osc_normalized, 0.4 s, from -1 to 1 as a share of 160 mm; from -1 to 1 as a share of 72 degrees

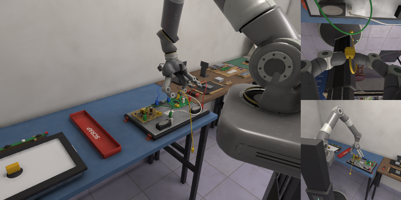R 388 -297 1005, -30 11 -95, -44 -90 4, 13, tips 0 -21 157, 30 126 155, 0 15 159, -30 126 156. Base. Camera 145 576 1447, 36 -81 -46, -91 -42 3

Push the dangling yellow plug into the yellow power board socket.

[0.533, -0.274, -0.413, 0.000, 0.000, 0.000, 1.00, 0.000, 0.000, 0.000, 0.000, 0.000, 0.000, 0.000, 0.000, 0.000, 0.000, 0.000, 0.000, 0.000, 0.000, 0.000]
